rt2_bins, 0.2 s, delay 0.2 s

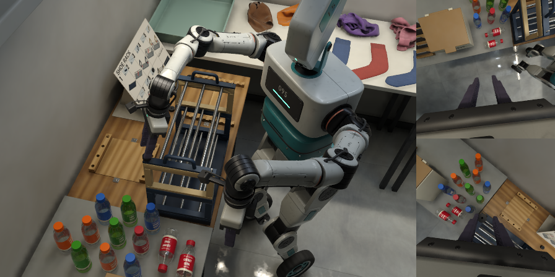R 619 -56 1087, 24 -4 -97, -17 -99 0, 42. L 556 379 1185, 0 0 -100, -70 -72 0, 38. Base. Camera 905 822 2174, -34 -57 -75, -89 46 4

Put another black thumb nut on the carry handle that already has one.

0 120 91 128 129 133 112 171 128 128 128 128 128 128 180 128 128 128
